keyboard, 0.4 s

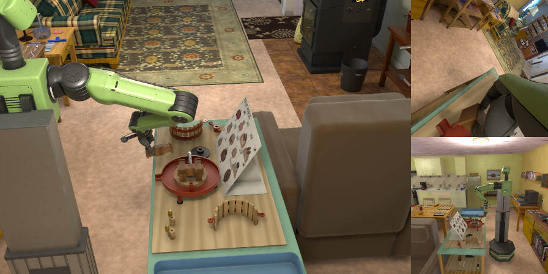R -245 1059 1446, 34 94 1, -34 11 93, 10, tips 12 30 123, 15 66 125, 7 45 62, -10 43 56. Base. Camera 1292, -1 57 82, 100 1 0

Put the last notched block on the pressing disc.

> d76 f9 w42 i4 e11 l3 x10 thumb 1 0 0
